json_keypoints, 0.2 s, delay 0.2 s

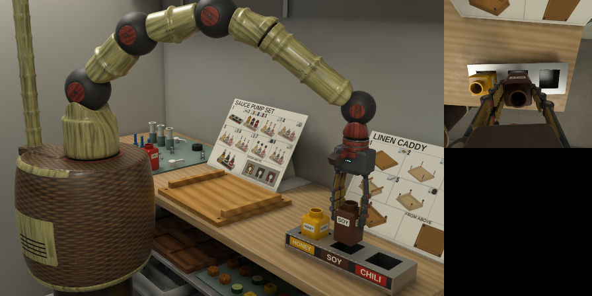R 251 -713 138, 0 0 -100, -20 -98 0, 57. Base. Camera -926 -1148 664, 78 56 -28, 58 -82 0
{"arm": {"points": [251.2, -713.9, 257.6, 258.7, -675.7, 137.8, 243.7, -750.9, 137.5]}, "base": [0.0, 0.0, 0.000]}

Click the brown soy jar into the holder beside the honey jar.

{"arm": {"points": [249.4, -713.6, 224.2, 256.6, -679.7, 104.3, 241.9, -746.0, 104.0]}}
